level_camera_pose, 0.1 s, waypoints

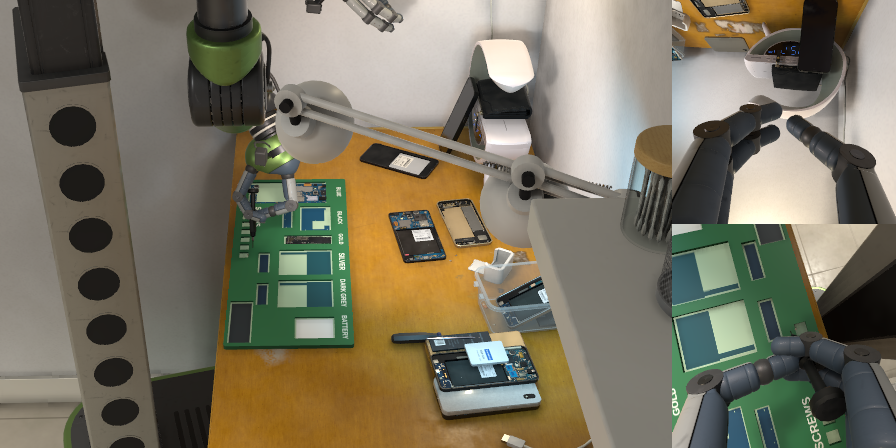R -119 999 1387, -17 85 -50, -98 -9 17, 0, tips 0 4 125, 12 -1 128, -12 4 128. L 98 752 1655, 77 64 -8, 8 4 100, 4, tips 0 11 146, 12 -10 147, -12 -10 147. Base. Camera 1054, 0 58 81, 100 0 0
R470750597483585450402491517000t500500500i500500500m500500500 L524688664577564492508504600004t500500500i500500500m500500500 B500500500

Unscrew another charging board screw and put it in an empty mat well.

R486745597466592482438493578000t500514487i500486490m500489493 L524688664577564492508504600005t500501501
